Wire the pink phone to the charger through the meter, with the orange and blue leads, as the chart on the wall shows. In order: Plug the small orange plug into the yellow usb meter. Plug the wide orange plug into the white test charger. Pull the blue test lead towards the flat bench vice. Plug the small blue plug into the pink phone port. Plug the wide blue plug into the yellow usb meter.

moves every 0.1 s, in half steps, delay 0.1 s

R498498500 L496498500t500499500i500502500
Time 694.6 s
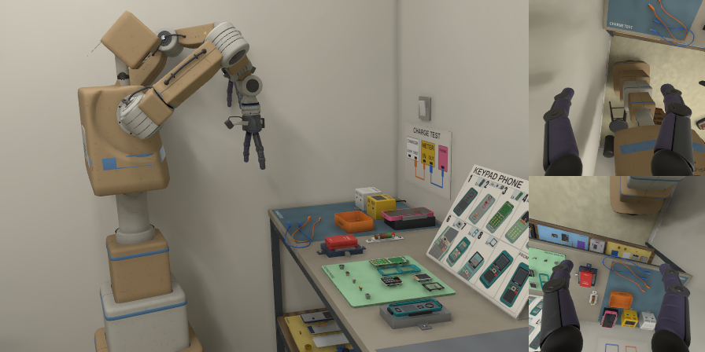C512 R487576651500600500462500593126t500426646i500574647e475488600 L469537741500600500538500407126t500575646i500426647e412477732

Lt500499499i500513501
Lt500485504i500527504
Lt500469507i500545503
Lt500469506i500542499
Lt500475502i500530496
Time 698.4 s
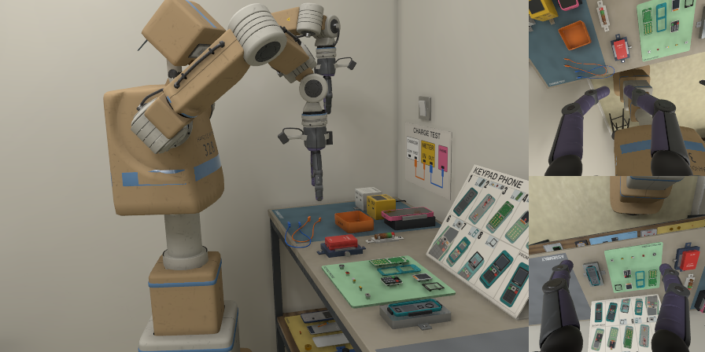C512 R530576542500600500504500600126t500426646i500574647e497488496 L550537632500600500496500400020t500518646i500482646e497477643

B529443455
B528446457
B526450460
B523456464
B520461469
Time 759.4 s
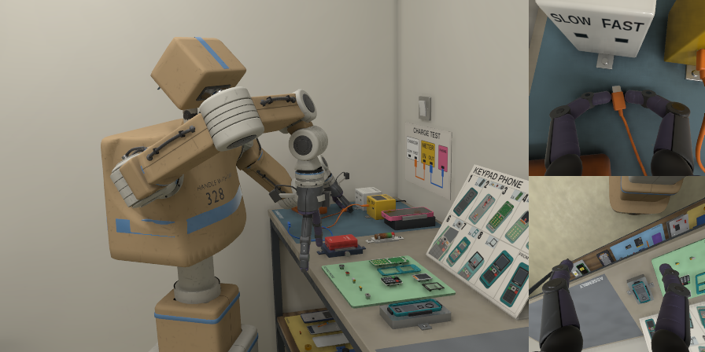C512 R522601512500600500528500596126t500426646i500574647e486525474 L572648747550584520536500407023t500521630i500481630e516609675

hold
hold
hold
Lt500501501
Lt500499500
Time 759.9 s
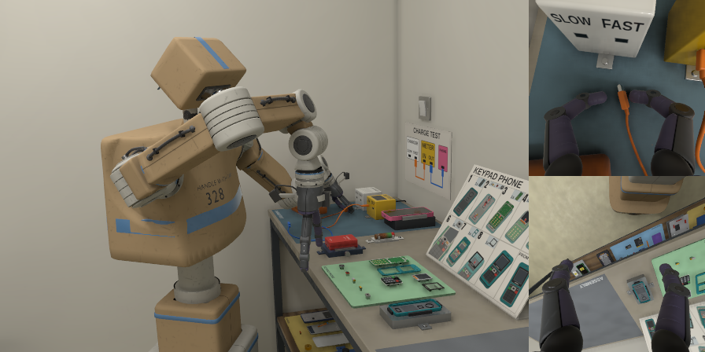C512 R522601512500600500528500596126t500426646i500574647e486525474 L572648747550584520536500407029t500525630i500479630e516609675

Lt500496500i500504499
Lt500492498i500509497
Li500510496
L496492501t500501501i500497502
L496482503i500493503
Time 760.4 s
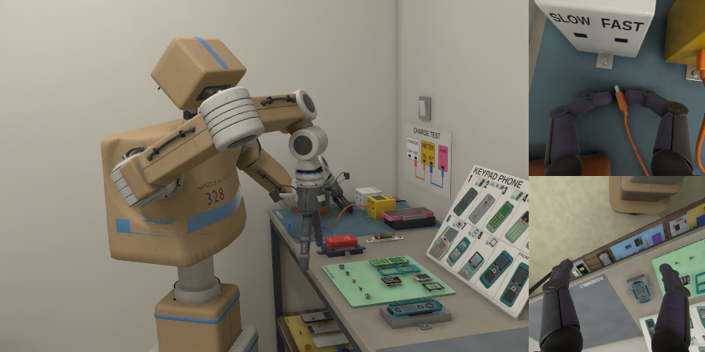C512 R522601512500600500528500596126t500426646i500574647e486525474 L572648748550584520536500407015t500518628i500486628e516609675

L492470501503500494500
L485460494506500483500
L474454483509498473500
L463454473512496469500
L455456470512496471500
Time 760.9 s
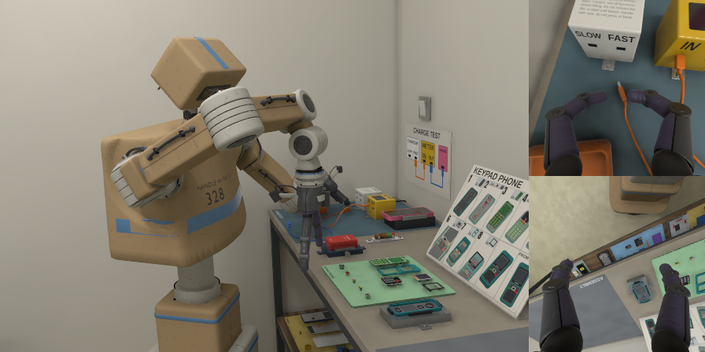C512 R522601512500600500528500596126t500426646i500574647e486525474 L567638745563573526538500407026t500522630i500479631e520610665

L453458472511498475500
L461464477509498479500
L470470484506498485500
L481478492503500492500
L490488497
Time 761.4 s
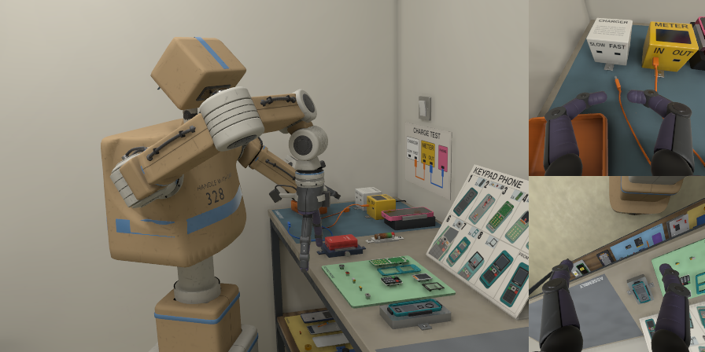C512 R522601512500600500528500596126t500426646i500574647e486525474 L559630740574559532539500408026t500522630i500479631e529602656

L496494500500500500500
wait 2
Lt500502502i500498502
Lt500512511i500487511
Lt500530517i500468517
Lt500543513i500460514
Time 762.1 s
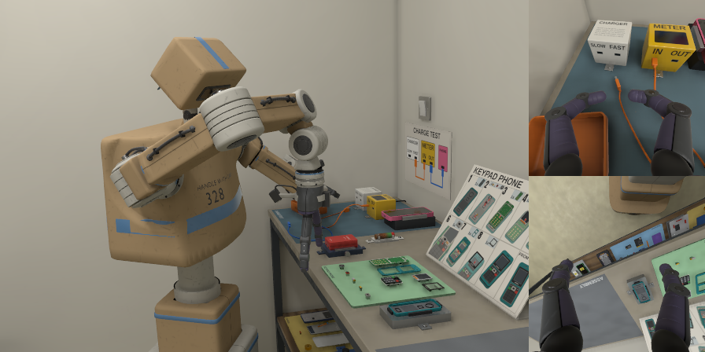C512 R522601512500600500528500596126t500426646i500574647e486525474 L559629740574559532539500408042t500530638i500471638e529603656

Lt500537504i500465505
Lt500523499i500476499
hold
hold
hold
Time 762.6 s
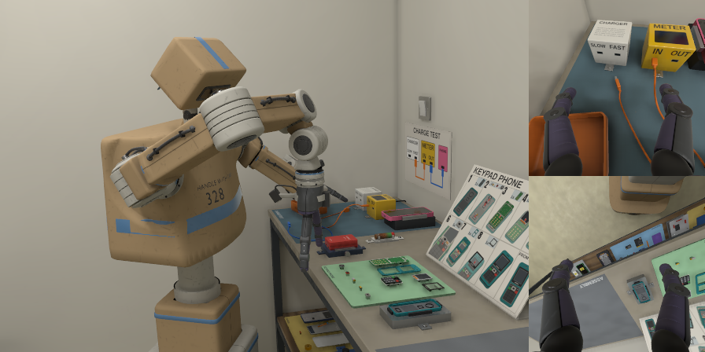C512 R522601512500600500528500596126t500426646i500574647e486525474 L559629740574559532539500408126t500575646i500426647e529603656

Lt500496500i500512501
Lt500486504i500525504
Lt500469507i500544504
Lt500469506i500542500
Lt500477503i500532496
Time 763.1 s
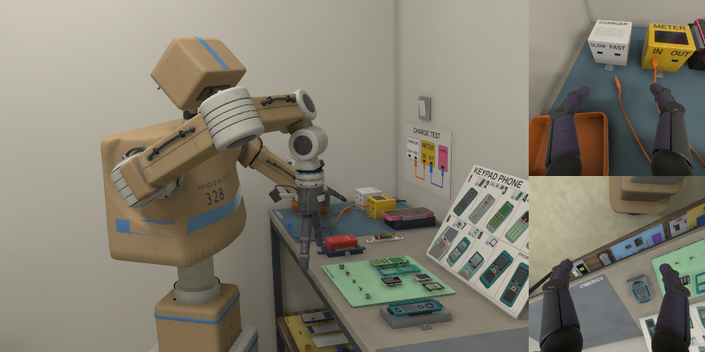C512 R522601512500600500528500596126t500426646i500574647e486525474 L559629740574559532539500408065t500547653i500465651e529603656

Lt500487500
Lt500491498
Lt500491497
Lt500489496
Lt500488495
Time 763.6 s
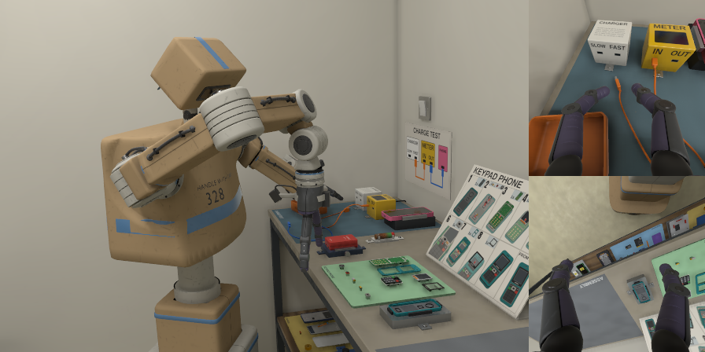C512 R522601512500600500528500596126t500426646i500574647e486525474 L559629740574559532539500408029t500528651i500482647e529603656

Lt500491496
Lt500495497
L498498498
L504508500
L510520503
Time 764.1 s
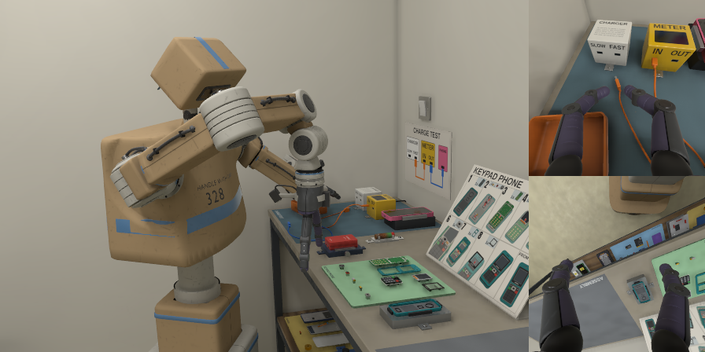C512 R522601512500600500528500596126t500426646i500574647e486525474 L559630740574559532539500408020t500518646i500482647e529602656

L516532504
L521536507500498498500
L523538507
L525536509
L521530509500498500500
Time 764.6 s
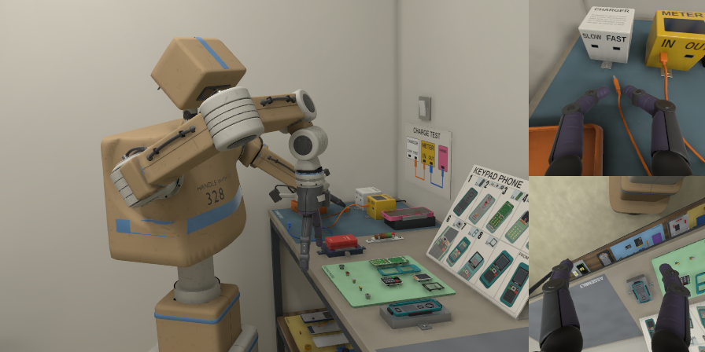C512 R522601512500600500528500596126t500426646i500574647e486525474 L566641742574558532540500408020t500518646i500482647e531600657

L517520506
L512512503
L508508503
hold
hold
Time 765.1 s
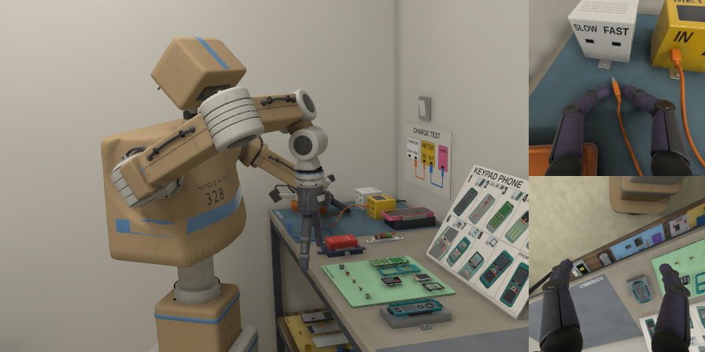C512 R522601512500600500528500596126t500426646i500574647e486525474 L569645744574559533541500409020t500518646i500482647e531600658

hold
Lt500492500i500509500
Li500517495
Li500516495
Lt500497500i500512495
Lt500495499i500516492
Lt500492498i500520489
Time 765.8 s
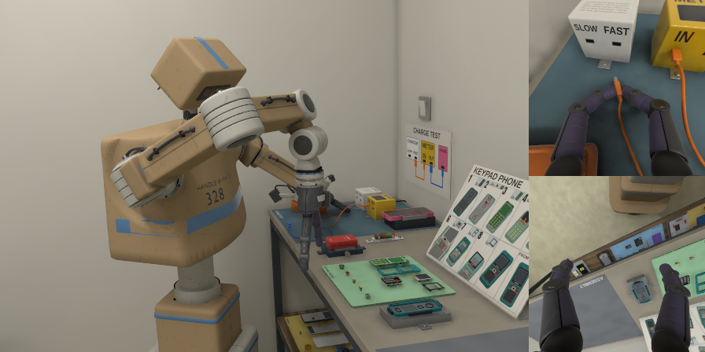C512 R522601512500600500528500596126t500426646i500574647e486525474 L569645744574559533541500409004t500513647i500493644e531600658

Lt500489496i500524485
Lt500485494i500525483
L500498498t500481492i500526482
Lt500477490i500527481
hold
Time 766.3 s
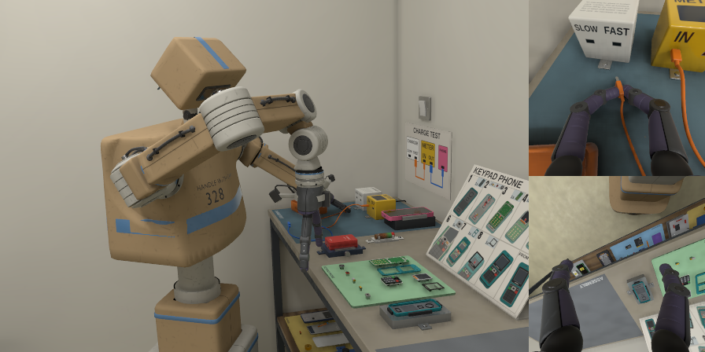C512 R522601512500600500528500596126t500426646i500574647e486525474 L569645744574559533541500409001t500515648i500497643e531600658

hold
L496490500t500485494i500507498
L494480497t500474486i500522487
L492472497504502502500t500464477i500535474
L492468497508502503500t500466478i500537471
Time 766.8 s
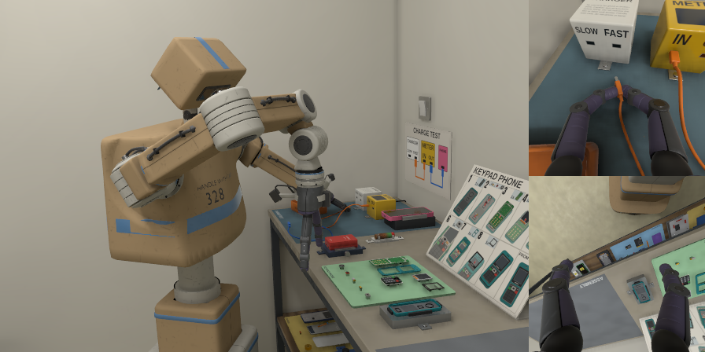C512 R522601512500600500528500596126t500426646i500574647e486525474 L569643743574559533540500409001t500512647i500495644e531600657

L492468497517504508500t500467479
L493468495527508513500
L497470496536512517500i500537472
L498472500544514520500
L504478500548516522500
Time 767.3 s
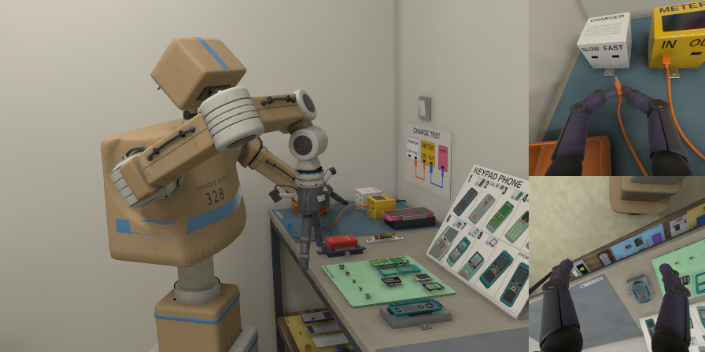C512 R522601512500600500528500596126t500426646i500574647e486525474 L567635743570559541532526409000t500512647i500495643e527605651

L508484503548514522500
L511488505547514524500
L513490506548514522500
L513494506548516522500
L515494506548516522500
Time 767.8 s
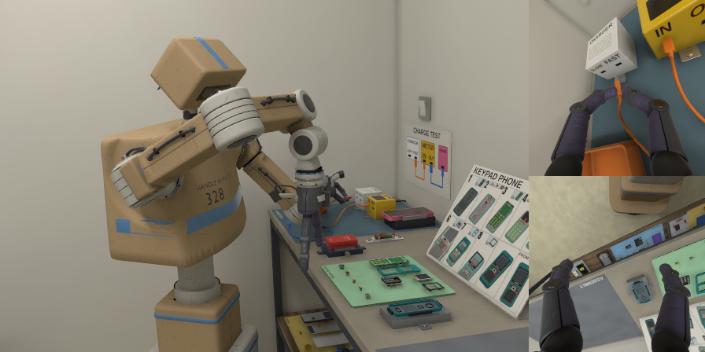C512 R522601512500600500528500596126t500426646i500574647e486525474 L570632745564552556510567426000t500512647i500495643e518615647

L515496506548514522500
L514496504548514522500
L512498503546514522500
L512500503544514520500t500468480i500538471
L508504501536512517500
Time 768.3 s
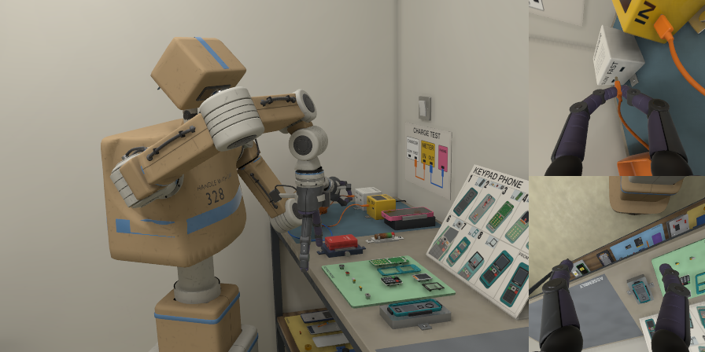C512 R522601512500600500528500596126t500426646i500574647e486525474 L575632747562539568484591461000t500512647i500495643e508621648

L506506501529508514500
L504508499517506508500
L502508498508504503500
L500504500504502500500
hold
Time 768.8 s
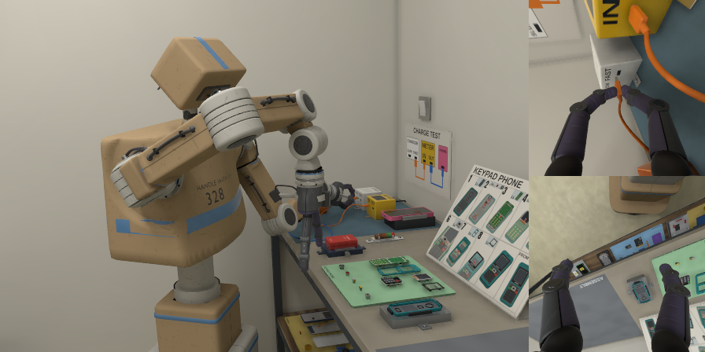C512 R522601512500600500528500596126t500426646i500574647e486525474 L577634747563532570474595480000t500512647i500495643e504623649

hold
hold
Lt500468481i500538470
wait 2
L500502496504500499500
L504506497510500497500
L504506497510500497500
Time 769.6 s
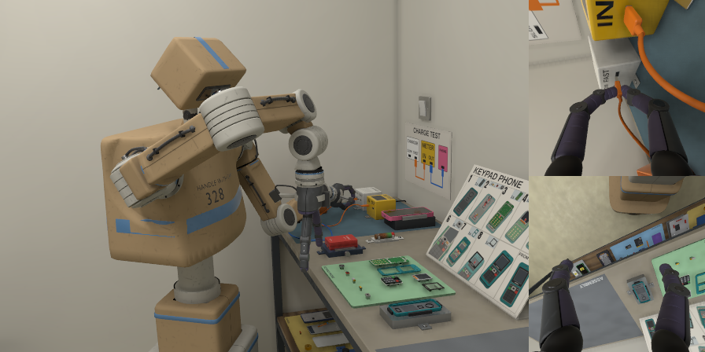C512 R522601512500600500528500596126t500426646i500574647e486525474 L578635747564529572475595484000t500512647i500495643e503624649

L504504497506502499500
L504500499504502497500
L504498500505500493500i500538469
L500498502
L498496502
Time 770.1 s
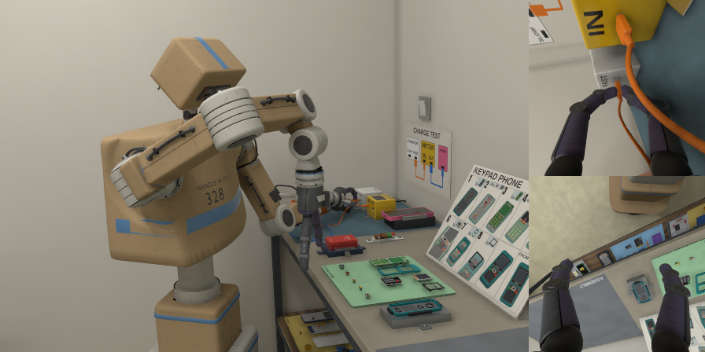C512 R522601512500600500528500596126t500426646i500574647e486525474 L579637747565523572478597489000t500512647i500495643e502624649

L500496504
hold
L502496502500500498500
L506496501500500496500
L508496501
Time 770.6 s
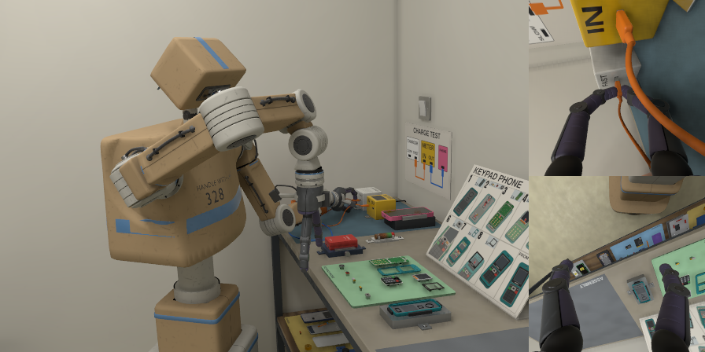C512 R522601512500600500528500596126t500426646i500574647e486525474 L579637748565522573479597489000t500512647i500495643e503624650

L508496501
L510496501
L512496501
L514496502
L514496502
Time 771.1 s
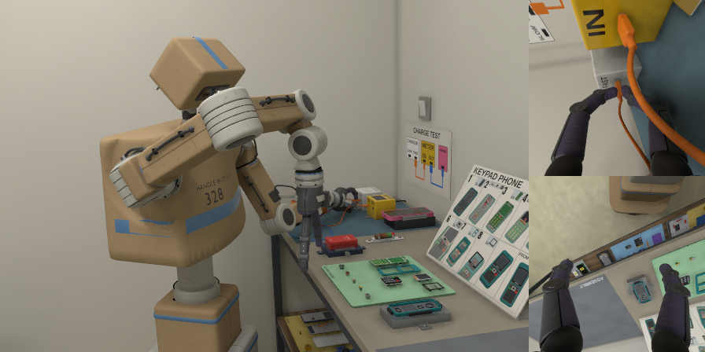C512 R521601512500600500528500596126t500426646i500574647e486525474 L580637748565522573480597488000t500512647i500495643e503624650

L516496502502502498500
L518496504
Lt500466478i500535474
hold
hold
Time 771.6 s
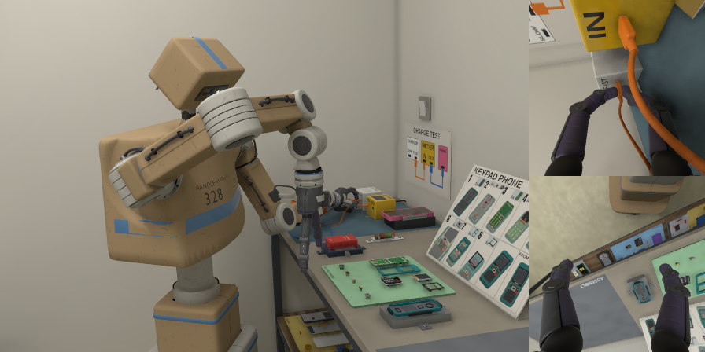C512 R521601512500600500528500596126t500426646i500574647e486525474 L581637748565522573480597489000t500512647i500495643e504623650

hold
L509496505500502496500
L509496505501502494500
L509496505
hold
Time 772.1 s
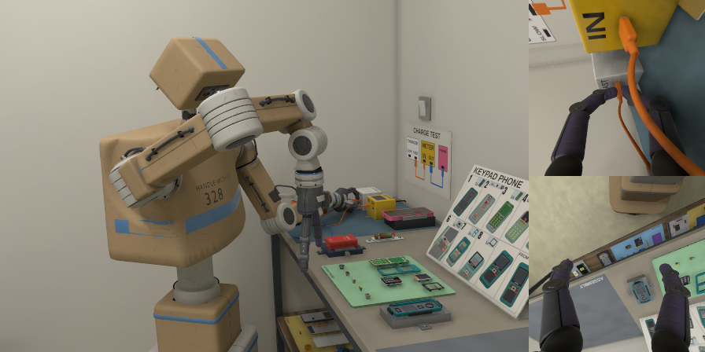C512 R521601512500600500528500596126t500426646i500574647e486525474 L581637749566520573482598489000t500512646i500495643e504623651

L509496505502500498500
hold
hold
L500496502
L492494499
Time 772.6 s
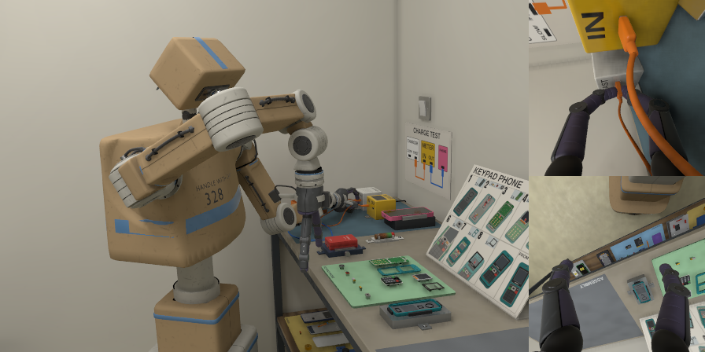C512 R522601512500600500528500596126t500426646i500574647e486525474 L581637749566520573483598490000t500512646i500495643e503624651

L492494499
hold
hold
L496494500t500482491i500520489
L498494498500500500500t500499500i500501500
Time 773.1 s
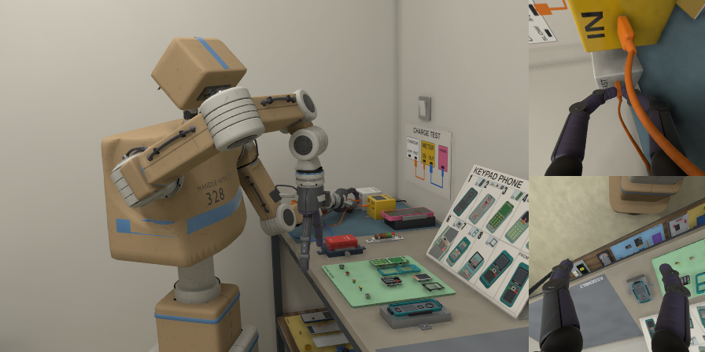C512 R522601512500600500528500596126t500426646i500574647e486525474 L581637749566519573483598490001t500512647i500495643e503624651

L497494494493500505500t500502500i500498500
L496492487486500512500t500503499i500496500
L496490481479500522500t500507499i500491501
L495484477473500527500t500507499i500489502
L491474475471498525500t500505499
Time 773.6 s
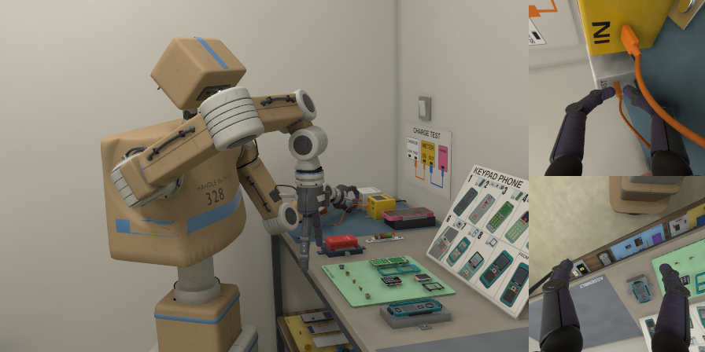C512 R522601512500600500528500596126t500426646i500574647e486525474 L580635744561542567467591473020t500521646i500485645e507622649

L489464476474496515500t500501500i500495502
L490464483474484495500t500499500i500497501
L489468489475472477500i500498501
L487472490474464469500
L483476490474462467500
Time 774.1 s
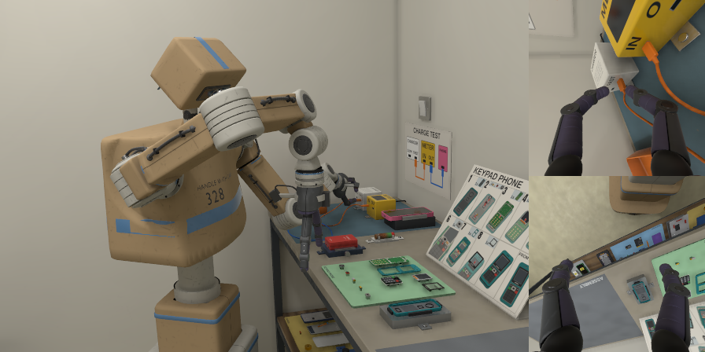C512 R522601512500600500528500596126t500426646i500574647e486525474 L578629741555550567483585450024t500521646i500481646e514617646

L483476490476462467500
L481478490476464467500
L477480489476464467500
L475480487476464467500
L472480482476462467500e531464463
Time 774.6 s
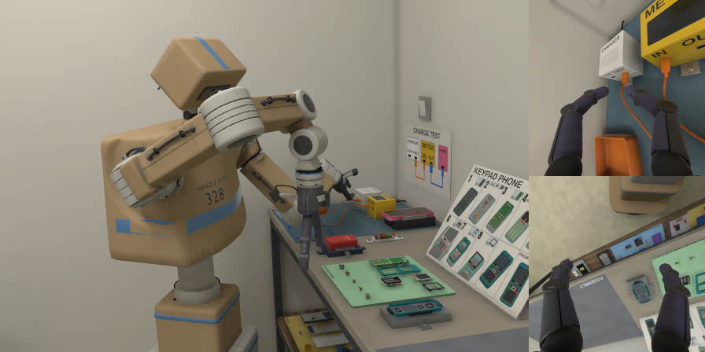C512 R522601512500600500528500596126t500426646i500574647e486525474 L572624738547550573528569434024t500521646i500480646e521611638

L468482480476462469500
L466482480476464469500
L464482481476462467500
L462484479474462467500
L462486479476464467500
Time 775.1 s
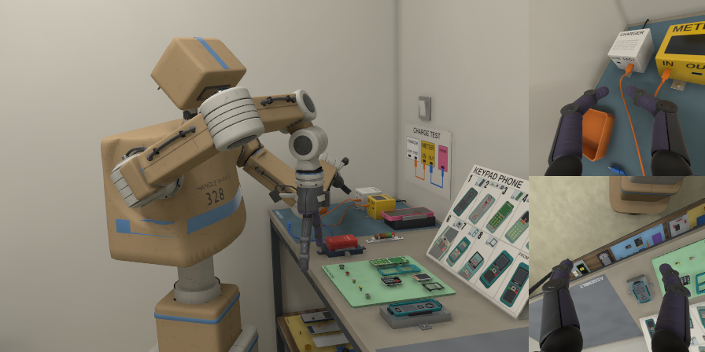C512 R522601512500600500528500596126t500426646i500574647e486525474 L563620733538554575568539438024t500521646i500480646e528602629

L464488481476464467500
L466490484476464469500
L471496488477468471500
L479500491481474475500
L486504498488482484500
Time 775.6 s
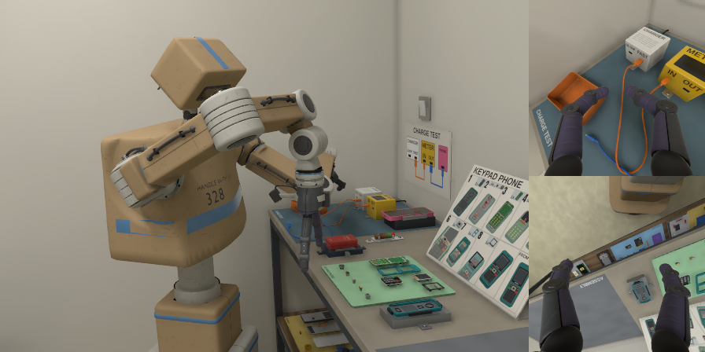C512 R522601512500600500528500596126t500426646i500574647e486525474 L556619729532559574590505457024t500521646i500480646e532595626

L492506501493488491500
hold
hold
L498496500500500500500
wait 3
L498496504
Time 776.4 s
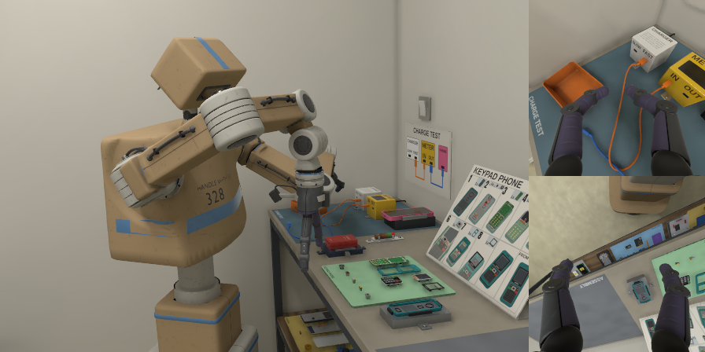C512 R522601512500600500528500596126t500426646i500574647e486525474 L555620729530560574593500462024t500521646i500480646e532595626

L495496507 B501498498
L491498511 B502497497
L486496512500498500500 B502496496
L484496518 B502494495
L483496524500496500500 B503493494
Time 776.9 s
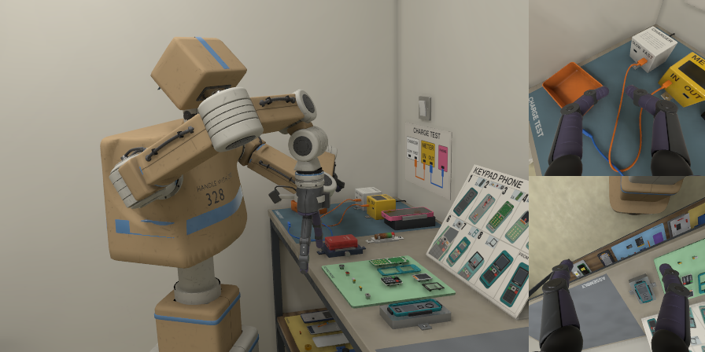C512 R521601509500600500529500596126t500426646i500574647e485525471 L555620729530561574592500462024t500521646i500480646e534595626

L480496528 B504492493
L478496532500496500500 B504490492
L476496535 B505489491
L473496537500496498500 B505489490
L473496541500496500500 B506488489
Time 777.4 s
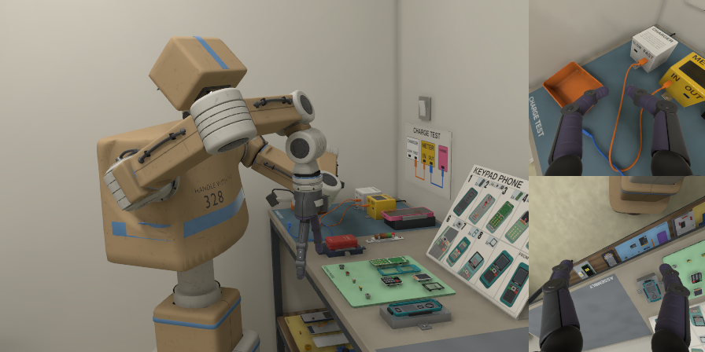C512 R520601501500600500532500595126t500426646i500574647e482525465 L555620729530561574593500462024t500521646i500480646e538595626

L470496545500496500500 B506487489
L468496546500494500500 B506486488
L466496546 B506486487
L464496550500494500500 B507485487
L468496550500494500500 B507485487
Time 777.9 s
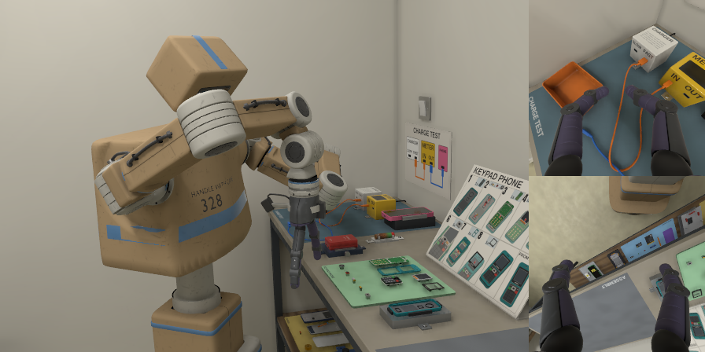C512 R517601490500600500537500593126t500426646i500574647e478525455 L555620729530561574593500462024t500521646i500480646e542596627

L465496552502494500500 B507484487
L466494550502496498500 B507484487
L466494550500496498500 B507485487
L466496550500494500500 B507485486
L465498552500494500500 B507484486
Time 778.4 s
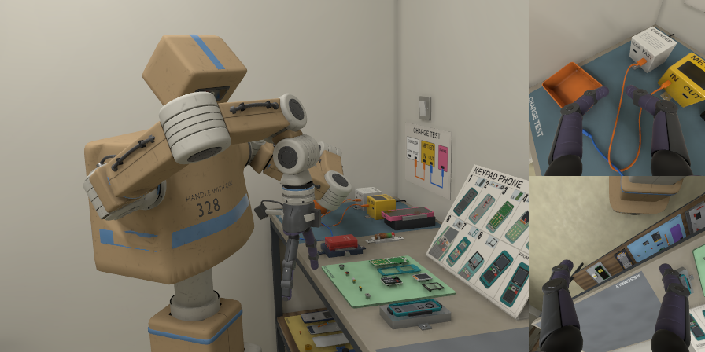C512 R513601478500600500541500591126t500426646i500574647e473525444 L555621729530561574593500462024t500521646i500480646e545596626

L466494546500494500500 B506485487
L466494548 B506486488
L468496546500496500500 B506486488
L470498545500496500500 B506487488
L471496539502494500500 B506488489
